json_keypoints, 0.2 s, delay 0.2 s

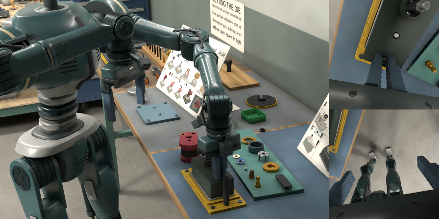R 392 -140 326, 0 0 -100, 0 -100 0, 110. L 551 44 83, 0 0 -100, 48 88 0, 9. Base. Camera 1181 -1083 832, -53 75 -39, 83 56 -6
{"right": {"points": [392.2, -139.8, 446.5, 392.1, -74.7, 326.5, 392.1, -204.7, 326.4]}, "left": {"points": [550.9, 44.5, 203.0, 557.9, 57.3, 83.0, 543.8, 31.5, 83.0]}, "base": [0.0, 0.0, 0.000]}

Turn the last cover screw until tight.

{"right": {"points": [392.4, -139.6, 446.4, 392.3, -74.5, 326.5, 392.3, -204.5, 326.4]}, "left": {"points": [552.0, 45.1, 203.0, 562.3, 64.8, 83.0, 541.6, 25.5, 83.0]}}
